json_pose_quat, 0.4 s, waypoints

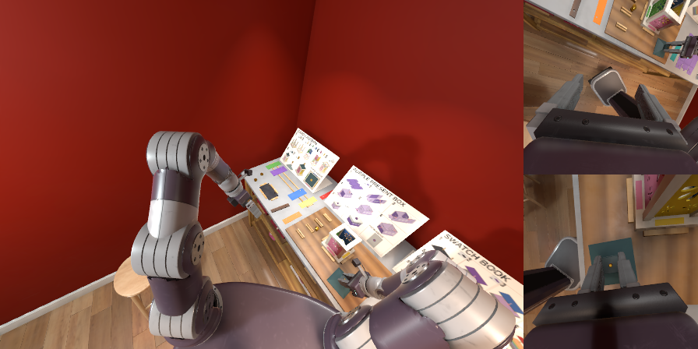R 309 -314 70, 33 33 -88, 72 -69 1, 27. L 430 134 345, 5 -41 -91, -63 -72 29, 94. Base. Camera 22 13 966, 70 13 -71, 18 -98 0
{"right": {"position": [0.309, -0.314, 0.070], "rotation": [0.091, -0.893, -0.381, -0.222], "gripper": 0.027}, "left": {"position": [0.430, 0.134, 0.345], "rotation": [0.191, 0.923, -0.321, 0.094], "gripper": 0.094}, "base": [0.000, 0.000, 0.000]}

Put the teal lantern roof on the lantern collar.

{"right": {"position": [0.310, -0.315, 0.129], "rotation": [0.088, -0.897, -0.373, -0.222], "gripper": 0.001}}
